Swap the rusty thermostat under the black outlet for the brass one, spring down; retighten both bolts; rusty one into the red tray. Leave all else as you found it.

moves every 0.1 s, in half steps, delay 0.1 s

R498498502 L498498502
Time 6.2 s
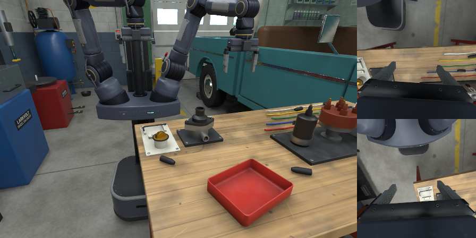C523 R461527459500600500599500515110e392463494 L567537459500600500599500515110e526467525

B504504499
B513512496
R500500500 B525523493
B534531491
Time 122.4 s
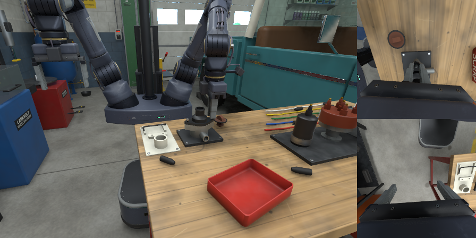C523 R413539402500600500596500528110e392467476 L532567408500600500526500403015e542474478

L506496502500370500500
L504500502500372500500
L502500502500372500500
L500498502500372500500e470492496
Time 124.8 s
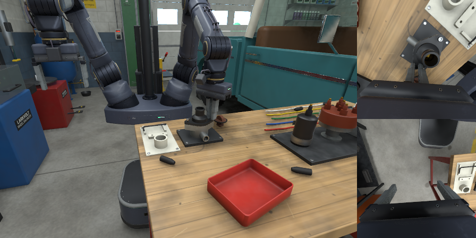C523 R413539402500600500596500528110e392467476 L532568408500600500433500574009e518470475

L500498502498626500500
L500498502500628500500
L500498502500628500500
L500498502500628500500
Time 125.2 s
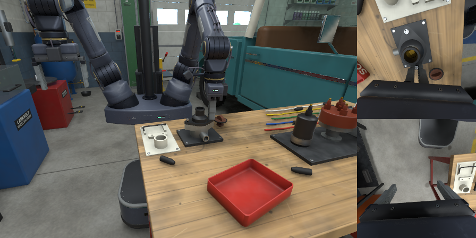C523 R413539402500600500596500528110e392467476 L532568408500600500516500599009e525470476

L500498502500626502500
L500498502500626500500
L500498502500626500500
L500498502500628500500
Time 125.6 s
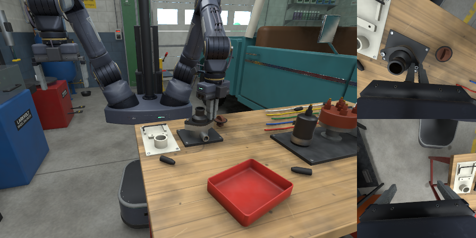C523 R413539402500600500596500528110e392467476 L532568408500600500586500550009e532471477

L500498502500630500500
L500498502500628500500
L500498502500628500500
L500498502500626500500
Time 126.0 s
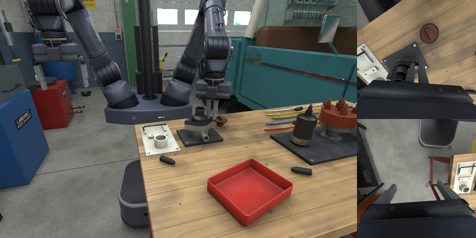C523 R413539402500600500596500528110e392467476 L532568408500600500593500462009e537473477

L500498502500626500500
L500498502500626500500
L500498502500626500500
L500498502500626500500
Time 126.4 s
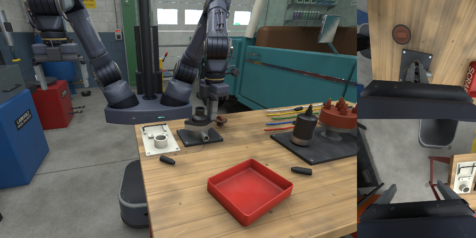C523 R413539402500600500596500528110e392467476 L532568408500600500528500404009e541474478

L500498502500616500510
L500498502500578500506
hold
hold
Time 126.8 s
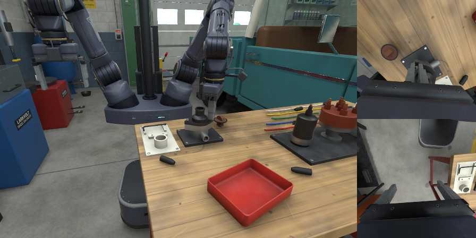C523 R413539402500600500596500528110e392467476 L532568408500600500462500407015e545476478

hold
hold
hold
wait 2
L500494502500450500500
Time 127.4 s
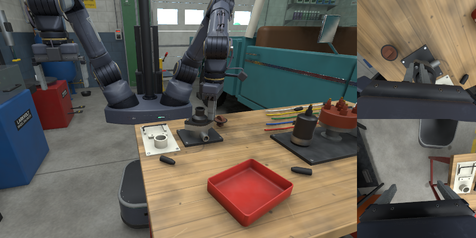C523 R413539402500600500596500528110e392467476 L532568408500600500462500407015e545476478

L500488502500400500500
L500486502498376500500
L502490502500374500500
L504494504500372500500
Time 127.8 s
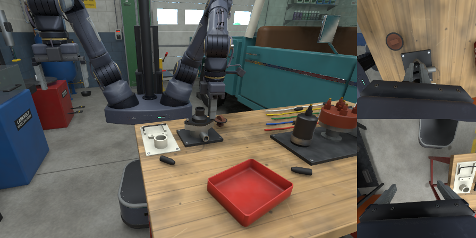C523 R413539402500600500596500528110e392467476 L532567408500600500516500401015e542474478

L506496502500372500500
L504498502500372500500
L502498502500372500500
L500500502500374500500
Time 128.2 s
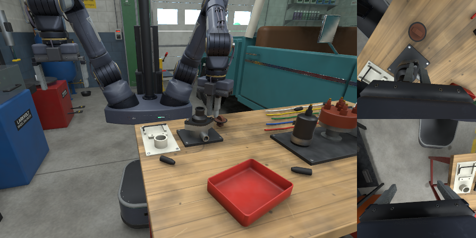C523 R413539402500600500596500528110e392467476 L533566408500600500587500452015e538473479

L500498502500374500500
L500498502500372500500
L500498502500372500500
L500500502500374500500
